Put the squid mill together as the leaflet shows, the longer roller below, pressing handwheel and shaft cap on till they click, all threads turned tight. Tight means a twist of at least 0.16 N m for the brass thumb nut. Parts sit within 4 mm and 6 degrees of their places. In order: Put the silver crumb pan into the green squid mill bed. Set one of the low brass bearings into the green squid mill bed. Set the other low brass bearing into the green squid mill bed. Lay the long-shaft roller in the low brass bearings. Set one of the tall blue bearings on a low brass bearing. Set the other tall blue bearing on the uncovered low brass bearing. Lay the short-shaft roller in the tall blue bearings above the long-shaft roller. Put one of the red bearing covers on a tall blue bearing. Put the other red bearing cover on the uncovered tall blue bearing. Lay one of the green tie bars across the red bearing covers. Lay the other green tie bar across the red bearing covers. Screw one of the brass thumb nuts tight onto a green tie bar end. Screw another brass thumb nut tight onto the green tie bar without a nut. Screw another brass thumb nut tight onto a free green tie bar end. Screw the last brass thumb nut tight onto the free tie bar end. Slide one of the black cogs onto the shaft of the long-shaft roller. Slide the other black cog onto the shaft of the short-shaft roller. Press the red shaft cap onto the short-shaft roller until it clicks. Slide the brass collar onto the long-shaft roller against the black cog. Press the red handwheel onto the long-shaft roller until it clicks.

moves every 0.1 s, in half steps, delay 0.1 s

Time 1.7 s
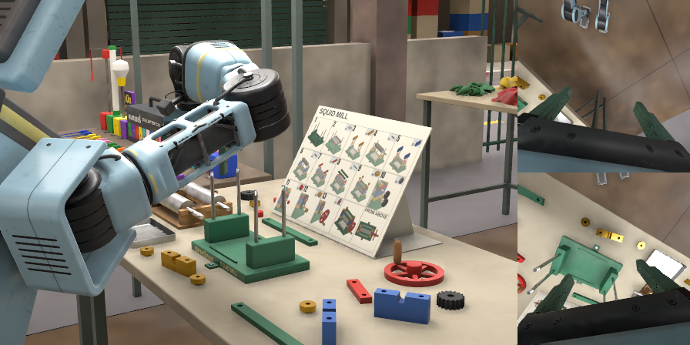C513 R468589624500600501406500534110e498546554 L357573617500600500406500534110e283539617

hold
R500496500 L500496500
R500486500e503506503 L500486500e505506511
R500472500e504506507 L500474498e508504515
R500462500502500500500e501494506 L500466500e509492512
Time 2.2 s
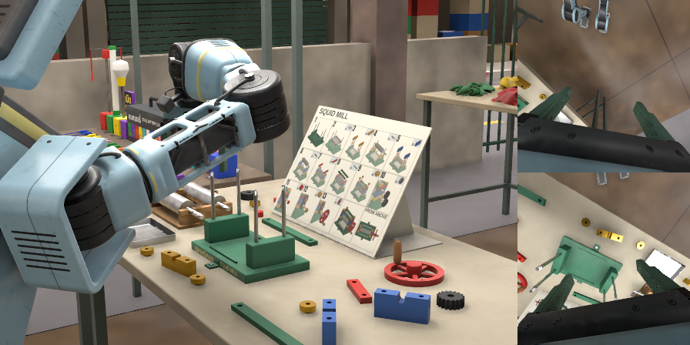C513 R468586624500600501406499534110e499546555 L357571617500600500406500534110e284539618

R500454500e497484505 L500456498e511482510
R498444500e495474505 L500444498502500500500e512474507
R498448499e493470504 L500446500e509470504
R500454500e494468501 L500454500e506468501
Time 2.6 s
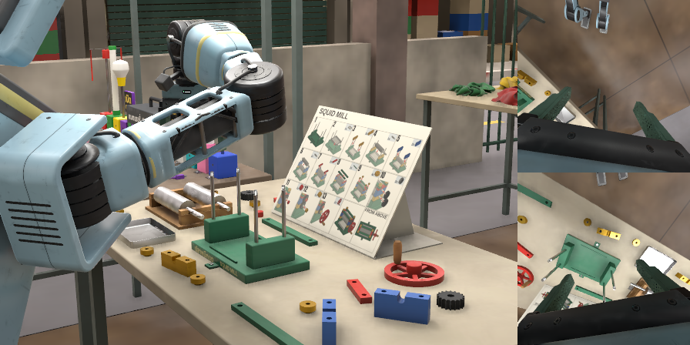C513 R467575624500600502406499534110e498543556 L357560617501600501406500534110e286536620

R500458500e496468499 L500458500e504468499
R500456500502500500500e496466499 L500458498e504466499
R500454500e493462498 L500456498e503464497
R500454498e491460498 L500456500502500500500e503462495
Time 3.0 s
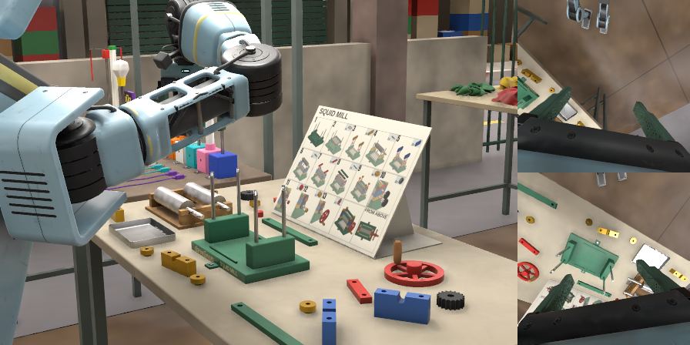C513 R468565623500600502406499534110e497536556 L357550617501600501406500534110e287529620

R500456498e491460496 L500456500e503462495
R500454500e489458497 L500454498e502460493
R500452500e488456495 L500454498e502458491
R500458500e488460495 L500460500e500462492
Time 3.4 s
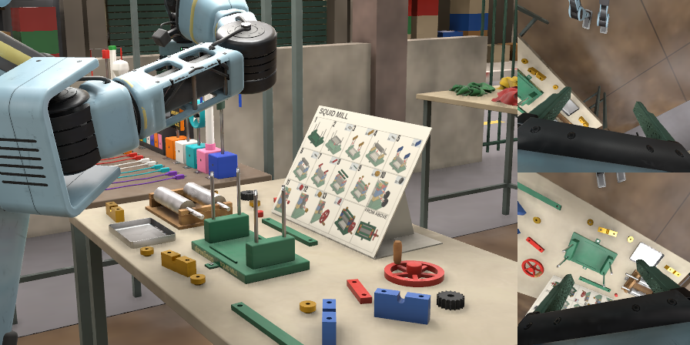C513 R468555623500600503406499534110e495527555 L357540616501600502406500534110e288520619

R500468500e488468495 L500468500e502472491
R500470500e486466493 L500468500e501472489
R500464500e481460490 L500464500e501466485
R500472500e477460491 L500470502e502468483
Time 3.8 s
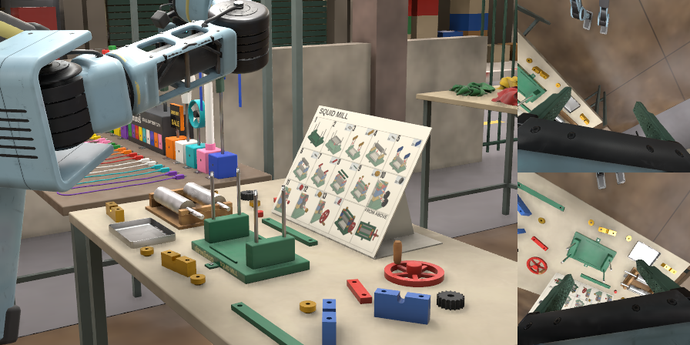C513 R468547623500600502406500534110e492519554 L357532616501600502406500534110e288513617

R499486502498500500500e478470493 L501482504498500500500e502478485
R501502504e484490500 L501496506496500501500e504494493
R503512503498500500500 L501506506e504508501
hold
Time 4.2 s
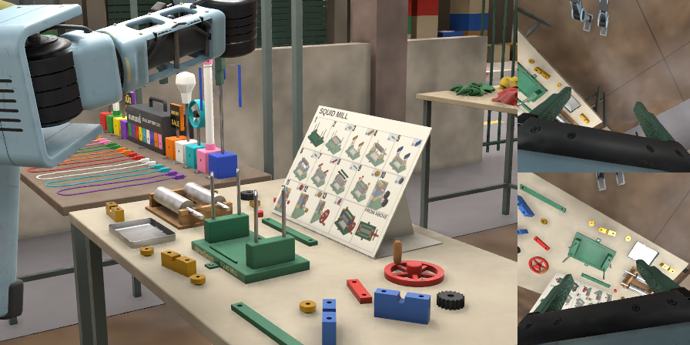C513 R468545623500600501406500535110e488512552 L357529617500600500406500534110e289508613

R500496500500500500500
hold
R498494499
R501498496500502500500 L500506500500502500460
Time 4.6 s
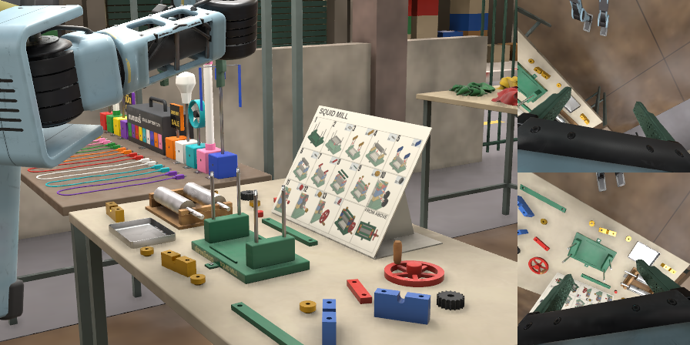C513 R468545624500600501406500535110e487513553 L357529617500600500406500534110e289509614

R506506484500508500500e518492481 L501520504502508500460e488496495
R514516466502516501500e536494460 L500542510502516500460e477494491
R525524442502526501500 L499568515504526499460e470498489
R532530428502534501500 L500590516504532499460e473510492
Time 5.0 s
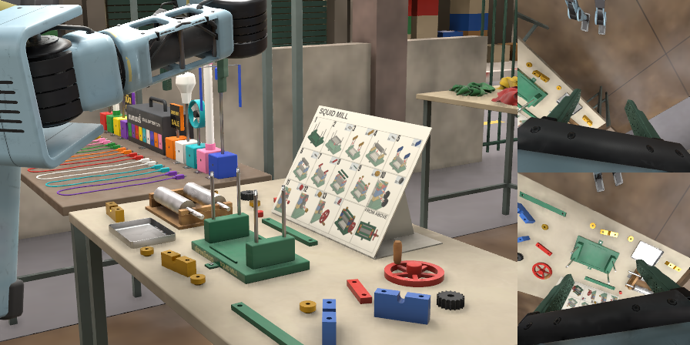C513 R470548619500600502409499542110e491513549 L357536619501600501409500542072e287509613

R534536422500538502500 L499602521504534501466e482532500
R534532420499538502500 L497602523502536501500e489544505
R534528420498538500500 L495600522503538503500e491546504
R533524418498536500500 L489598521501536506500e493548504
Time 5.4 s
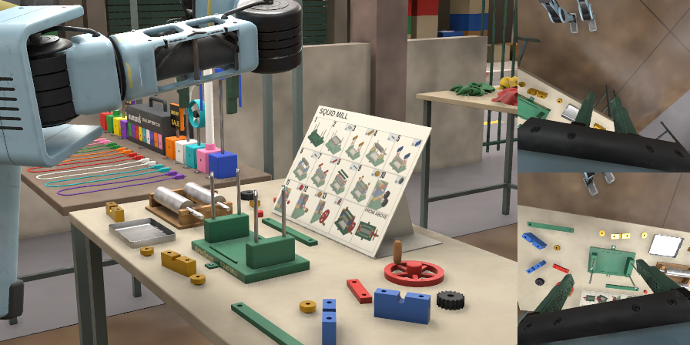C513 R477555601499600502425498566110e504517533 L357558623500600503424498565030e282515613

R535520415500536500500 L482594521502536508500e492542500
R535520417498538500500 L475592525502536508500e489538499
R534516420498536499500 L470588528500536510500e487534497
R528514429496530499500 L460584530499534511500
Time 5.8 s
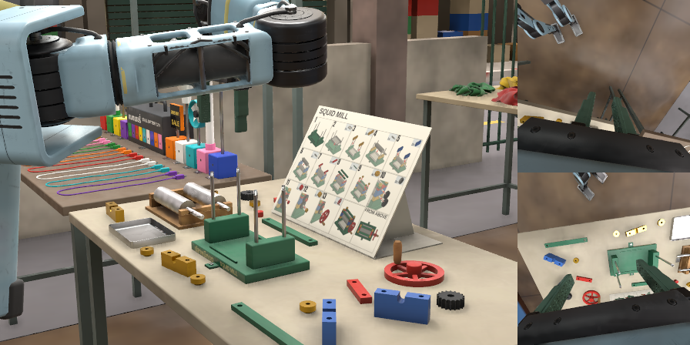C513 R485560583500600502447498584110e511520515 L353579628495600505445493583030e280524613

R521506450498522499500 L452572532500534510500
R511506470498514500500 L442566533499536513500
L437558536499534513500
L431546540497534513500
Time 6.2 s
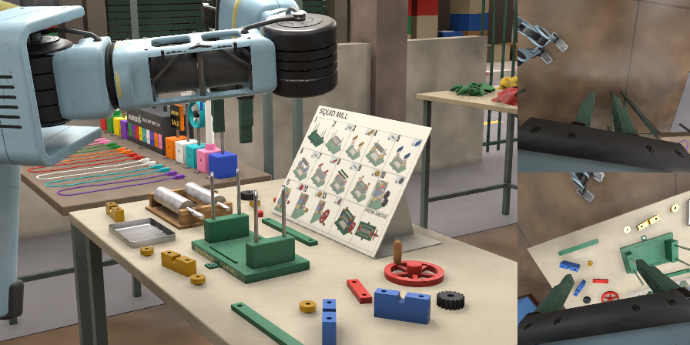C513 R488562574500600501460499591110e514522503 L342595635487599506469491595030e276531611

L427538537497534513500
L425530537497534513500
L423524538498534515500
L423518540496534516500
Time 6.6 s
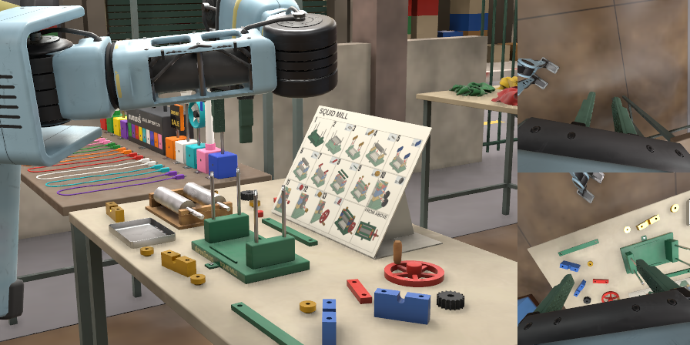C513 R488562574500600500459500591110e514522503 L326603643479598508495491599030e270534608

R502500500 L423516540495534514500
L423514540495534514500
L427512539495534514500
L440512531495528512500
